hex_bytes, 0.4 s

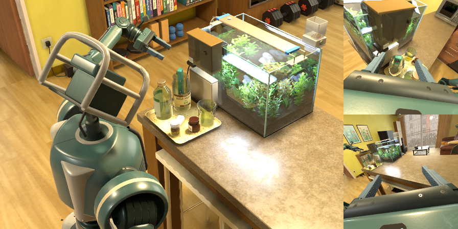R 175 957 711, 38 7 92, 93 -3 -37, 110. L -81 934 1734, 84 48 -27, -31 0 -95, 80. Camera 1207, -3 59 81, 100 5 0

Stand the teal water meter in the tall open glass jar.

8008008018008008000008337FA77E800800800454
